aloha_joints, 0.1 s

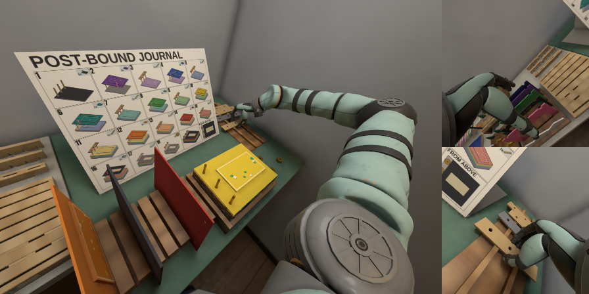R joints 103 111 -109 87 -61 36 148, 531 -561 23, 3 7 -100, 100 4 3, 23, tips 13 22 104, 17 57 105, 3 57 105. L joints 91 105 -31 134 131 -105 92, 430 269 233, 0 0 -100, -100 0 0, 81, tips 13 10 103, 18 -89 104, 3 -90 105. Torso joints 111. Base. Head -44 32. Camera 222 -64 412, 41 -59 -69, -66 -72 22
[1.595, 1.836, -0.543, 2.333, 2.294, -1.835, 1.613, 1.00, 0.013, 0.010, 0.103, 0.018, -0.089, 0.104, 0.003, -0.090, 0.105, 1.790, 1.929, -1.896, 1.518, -1.060, 0.634, 2.588, 0.28, 0.013, 0.022, 0.104, 0.017, 0.057, 0.105, 0.003, 0.057, 0.105, 0.111, 0.000, 0.000, 0.000, -0.772, 0.550]

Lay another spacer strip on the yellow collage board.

[1.595, 1.837, -0.543, 2.334, 2.294, -1.834, 1.613, 1.00, 0.013, 0.010, 0.103, 0.018, -0.089, 0.104, 0.003, -0.090, 0.105, 1.809, 1.956, -1.863, 1.530, -1.052, 0.710, 2.490, 0.10, 0.014, 0.040, 0.099, 0.017, 0.047, 0.102, 0.004, 0.051, 0.103, 0.111, 0.000, 0.000, 0.000, -0.772, 0.550]
